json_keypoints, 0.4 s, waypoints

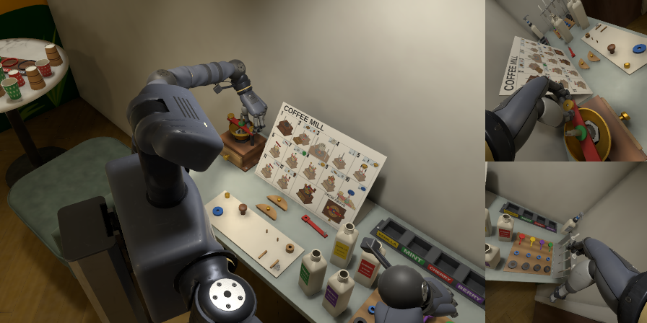R 441 -329 1140, 0 0 -100, 100 0 0, 96, tips 15 -12 123, 21 106 124, 4 106 125, -13 107 122, -28 104 102. L 479 529 966, -1 0 -100, -32 95 0, 20, tips 16 -30 124, 24 -65 126, 7 -65 125, -10 -42 58, -22 -41 53. Base. Camera -23 -544 1939, 28 66 -70, 91 -41 -1
{"right": {"points": [440.8, -329.3, 1259.7, 382.8, -329.2, 1139.7, 498.8, -329.3, 1139.7], "thumb": [14.9, -12.0, 123.1], "index": [21.1, 105.6, 124.2], "middle": [3.9, 106.3, 125.3], "ring": [-12.5, 106.7, 121.6], "little": [-28.1, 104.4, 102.2]}, "left": {"points": [480.2, 529.1, 1086.3, 473.0, 547.6, 966.3, 485.8, 509.6, 966.4], "thumb": [15.8, -30.1, 124.0], "index": [24.2, -65.2, 125.8], "middle": [6.5, -65.4, 125.4], "ring": [-10.4, -42.2, 58.5], "little": [-21.9, -40.6, 53.3]}, "base": [0.0, 0.0, 0.000]}

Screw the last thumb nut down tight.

{"right": {"points": [440.6, -329.2, 1259.9, 382.5, -329.1, 1139.9, 498.5, -329.2, 1139.8]}, "left": {"points": [480.2, 530.0, 1087.0, 483.3, 541.1, 967.0, 475.5, 518.3, 967.1], "thumb": [16.2, -38.1, 121.9], "index": [22.9, -57.3, 123.5], "middle": [6.5, -60.6, 123.2], "ring": [-9.9, -41.9, 57.3], "little": [-20.9, -41.2, 52.3]}}
